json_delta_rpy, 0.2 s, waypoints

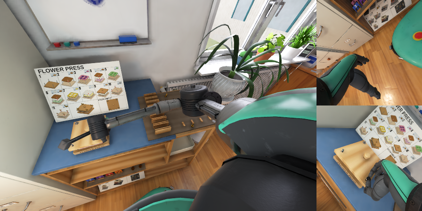R 461 16 867, 0 -1 -100, 100 7 0, 5, tips 18 32 107, 18 59 109, 7 44 64, -10 42 58, -22 41 52. L 50 374 457, -34 19 -92, -94 -2 34, 96, tips 15 12 123, 21 -106 124, 4 -106 125, -13 -107 122, -28 -104 102. Base. Head -33 43. Camera 96 -45 1369, 58 -40 -72, -54 -84 3

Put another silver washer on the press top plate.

{"right": {"position": {"x": 0.0, "y": 0.0, "z": -6.0}, "rotation": {"roll": 0.3, "pitch": -0.2, "yaw": -0.6}, "grip": 0.00, "thumb": {"thumb_x": -0.2, "thumb_y": 4.3, "thumb_z": -2.9}, "index": {"index_x": 1.2, "index_y": -6.5, "index_z": -3.2}, "middle": {"middle_x": 0.0, "middle_y": 0.1, "middle_z": 0.0}, "ring": {"ring_x": -0.1, "ring_y": -0.7, "ring_z": -0.1}, "little": {"little_x": 0.6, "little_y": -0.8, "little_z": 0.5}}, "left": {"position": {"x": -0.3, "y": -0.1, "z": 0.0}, "rotation": {"roll": -0.1, "pitch": -0.2, "yaw": 0.0}, "thumb": {"thumb_x": 0.0, "thumb_y": -0.1, "thumb_z": 0.0}}, "base": {"forward": 0.1, "left": 0.0, "turn_left": 0.0}, "head": {"pan": 0.2, "tilt": -0.1}}
